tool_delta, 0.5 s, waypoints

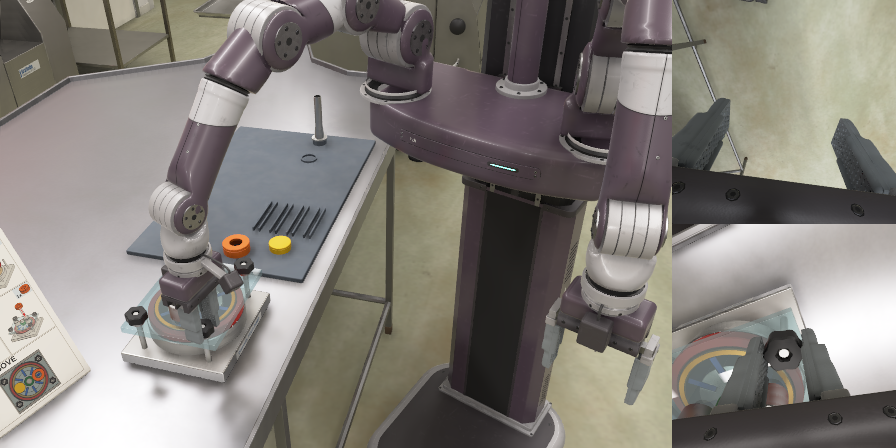R -237 722 782, 0 100 0, -45 0 -89, 33. L 299 637 588, 0 100 0, 79 0 -61, 94. Base. Camera 1630, -2 56 83, 100 3 0

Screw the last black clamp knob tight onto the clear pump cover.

R500500500500500511467 L500500500500500500500 B500500500
